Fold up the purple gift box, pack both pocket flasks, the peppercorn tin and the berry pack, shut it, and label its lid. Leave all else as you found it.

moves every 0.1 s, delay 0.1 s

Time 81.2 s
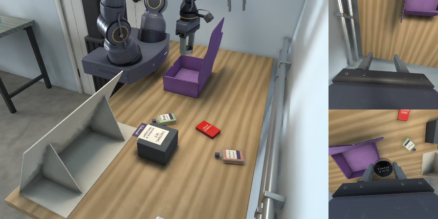C539 R525611489500600499446499416053e460510484 L596600575517598492410519539060e518516610

R499478563501495500500
R499480562501495500500
R499493561501495500500e508500528
R499510555501495500500
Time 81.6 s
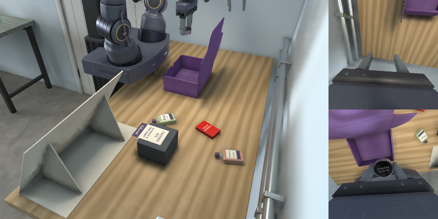C539 R525604517500600499453500412053e460509493 L596600575517598492410519539060e518516610

R499534537501495500500
R499556518501495500500
R499566506501496500500
R499566502
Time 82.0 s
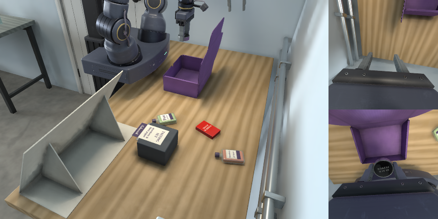C539 R526626528499600500459499409053e474512507 L596600575517598492410519539060e518516610

R499566501500499499500
R498565501
R499557500
R499550498
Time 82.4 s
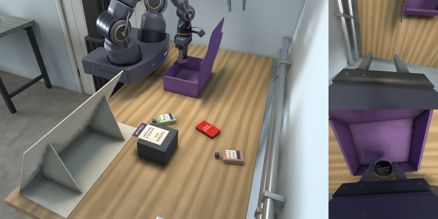C539 R525653529500600499460499408053e494524518 L596600575517598492410519539060e518516610

R499544498
R498541499
R499528499
R499512499
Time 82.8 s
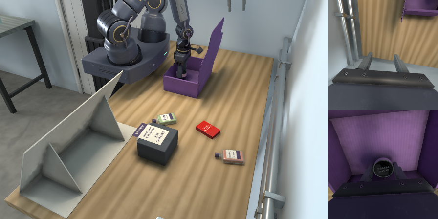C539 R526671528500600500460500408053e506536523 L596600575517598492410519539060e518516610

R499502499
hold
hold
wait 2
Re504500492
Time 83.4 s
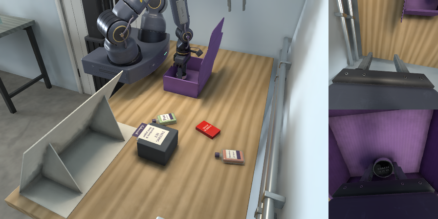C539 R525671528500600500460500408053e507536523 L596600575517598492410519539060e518516610

Re506500487
Re506500486
Re506501487
Re506501487
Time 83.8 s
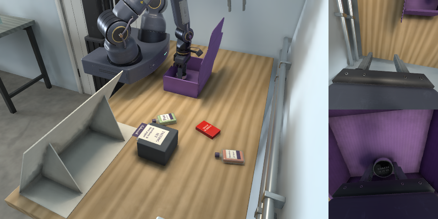C539 R525671528500600500460500408053e509537517 L596600575517598492410519539060e518516610

Re506501487
Re506502486
R499500500501505500500
R499502500501512500500
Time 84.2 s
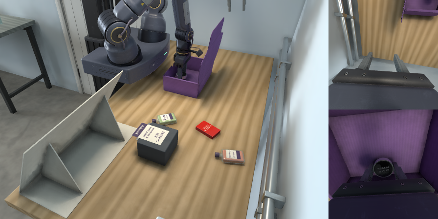C539 R525671528500600500455500411053e511537512 L596600575517598492410519539060e518516610

R499503499500516500500
R500503499500517500500
R500503499500517500500
R499503499500517500500
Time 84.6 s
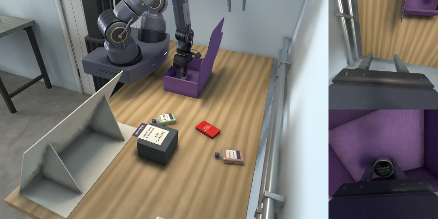C539 R526673528500600500436500423053e511538515 L596600575517598492410519539060e518516610

R499503499500517500500
R499503499500517500514
R499503499500512500509
R499503499
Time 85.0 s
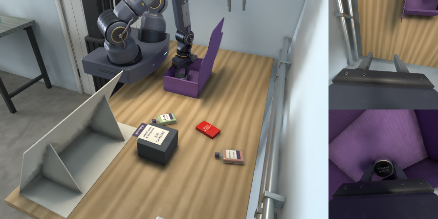C539 R526674528500600500420500440061e512539517 L596600575517598492410519539060e518516610

R499502500
R499501500
hold
hold
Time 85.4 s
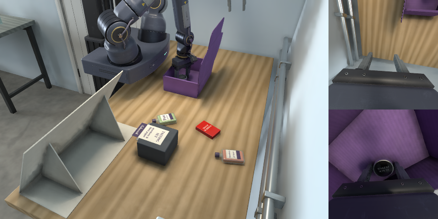C539 R526675528500600500420500440062e512540517 L596600575517598492410519539060e518516610

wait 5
R498500499
hold
hold
R499485500
R499469500
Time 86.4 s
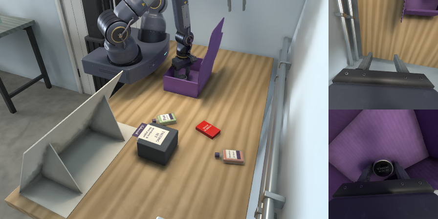C539 R526673528500600500420500440062e511538516 L596600575517598492410519539060e518516610

R500459499
R502456498
R502448498
R501439498
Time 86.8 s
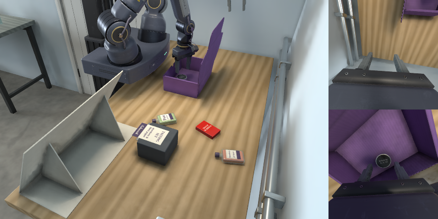C539 R526656528500600500420500440062e498524507 L596600575517598492410519539060e518516610

R500436497500499500500
R500437496
R501436495500498500500
R500437494
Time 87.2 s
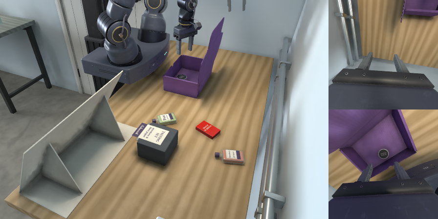C539 R527628526500600501421501439062e478513494 L596600575517598492410519539060e518516610

R496441487500498501500
R492449476500498501500
R486476461500498500500
R480503448499498500518
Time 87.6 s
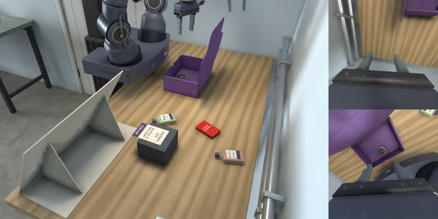C539 R525605518500600501423501437062e462510482 L596600575517598492410519539060e518516610

R478519443499498500500
R477524444500498500500
R477525444500498500500
R477525445499498500500
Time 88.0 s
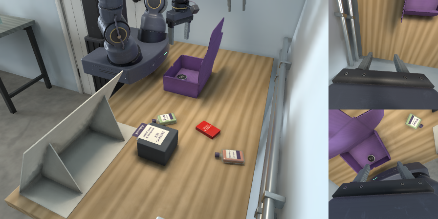C539 R514614491500600501425501434080e451511473 L596600575517598492410519539060e518516610

R477525446499498500500
R479525445499498500500
R488526445499498500500
R499528445499498500500
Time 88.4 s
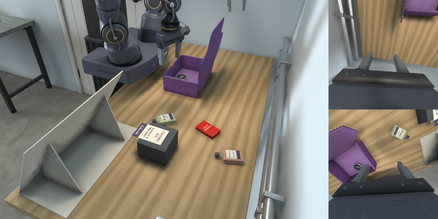C539 R506624470500600501427501432080e450512469 L596600575517598492410519539060e518516610

R517528451499498500500
R534527458499498500500
R545527462499498500500
R549526467
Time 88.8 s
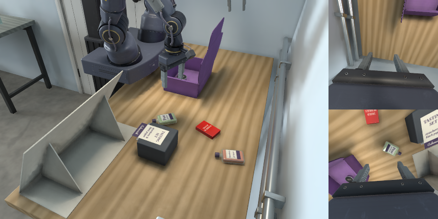C539 R515637450499600501429500430080e473518464 L596600575517598492410519539060e518516610

R550525469499499499500
R551525469
R551525469
R548523471
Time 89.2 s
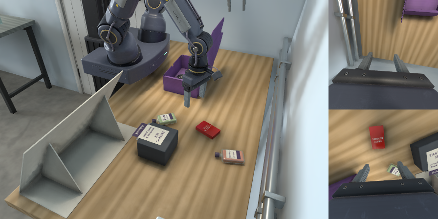C539 R537648435499600501430500429080e494532457 L596600575517598492410519539060e518516610

R530514483
R511505495
hold
hold
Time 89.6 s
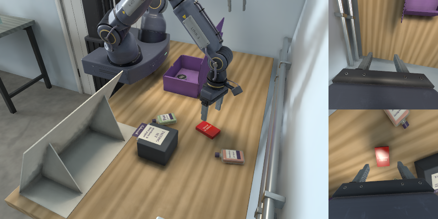C539 R547653429500600500430500429080e499538454 L596600575517598492410519539060e518516610

hold
hold
R500499501
R501499501
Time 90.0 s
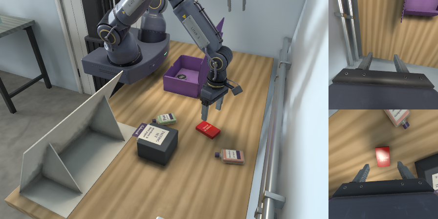C539 R548653429500600500430500429080e500538454 L596600575517598492410519539060e518516610

hold
hold
hold
R497519502500499500500
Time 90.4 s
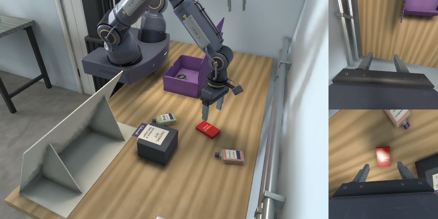C539 R548653429500600500430500429080e500538455 L596600575517598492410519539060e518516610

R495539503
R496545502
R499538500
R499527500
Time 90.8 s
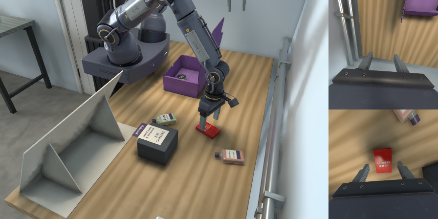C539 R547671430500600500431500428080e507548451 L596600575517598492410519539060e518516610

R498517501500500500468
R499509500
R500503500
hold
